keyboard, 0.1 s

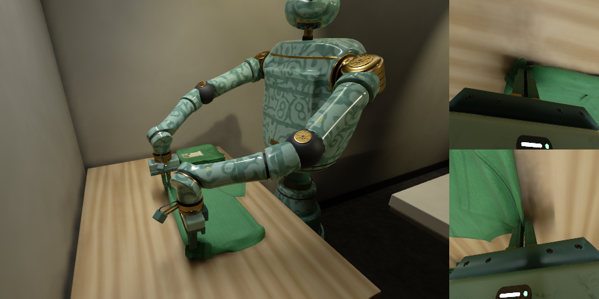R -226 521 821, 4 100 2, -93 5 -37, 5. L -91 520 522, -1 100 0, -37 -1 93, 3. Base. Camera 560, 0 40 92, 100 0 0

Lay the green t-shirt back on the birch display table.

R> a1 f2 z2 L> f3 w1 x3
